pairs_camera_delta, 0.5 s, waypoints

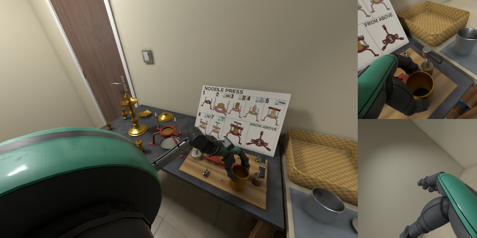R 555 207 -142, 11 -63 77, 95 -16 -27, 96, tips 15 -12 123, 21 106 124, 4 106 125, -13 107 122, -28 104 102. L 220 197 469, 37 92 11, -80 38 -46, 51, tips 15 -14 124, 24 -80 125, 6 -80 125, -10 -40 59, -21 -40 53. Base. Head 52 29. Camera 520, -8 -84 -53

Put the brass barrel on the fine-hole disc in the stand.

R: position x=+0 y=+0 z=+0 | L: position x=-2 y=-56 z=-30 rotation rx=+0.2 ry=-3.0 rz=-0.5 grip=-15 thumb thumb_x=+1 thumb_y=-22 thumb_z=-4 index index_x=-1 index_y=+11 index_z=-1 middle middle_x=+0 middle_y=+11 middle_z=-2 ring ring_x=-1 ring_y=-2 ring_z=-2 little little_x=+0 little_y=-1 little_z=-3 | base forward=+0 left=+0 turn_left=+0.0
